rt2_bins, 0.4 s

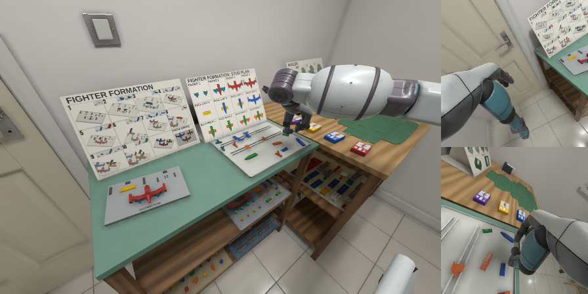R 587 -655 79, -2 -6 -100, -23 -97 6, 5, tips 24 40 133, 27 76 135, 8 54 93. L 541 345 244, 0 0 -100, -100 0 0, 119, tips 22 14 152, 30 -130 154, 6 -130 154. Base. Head -34 36. Camera 250 -49 448, 68 -45 -58, -55 -83 0

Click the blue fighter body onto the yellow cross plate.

0 118 84 107 127 128 109 246 128 128 128 128 128 128 128 128 128 128 128 128 128 128 128 0 128 128 128 128 128 128 128 128 128 128 128 128 128 128
